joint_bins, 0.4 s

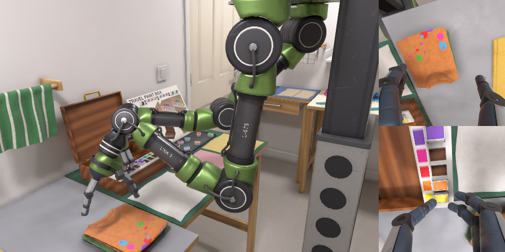R joints -40 39 59 -27 -67 -136, 619 173 101, 1 0 -100, -100 1 -1, 27, tips 0 -18 146, 12 33 147, -12 18 147. L joints 20 -1 127 -30 -97 -141, 417 400 157, 0 0 -100, 34 94 0, 126, tips 0 75 145, 12 -74 147, -12 -74 147. Torso joints 643. Base. Camera -167 873 640, 52 -78 -34, -84 -54 -2

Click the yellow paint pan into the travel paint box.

128 128 128 128 128 128 15 128 130 128 128 116 128 128 125 128 128 128 128 128 128 128 255 128 128 128 128 128 128 128 128 128 128 128 128 128
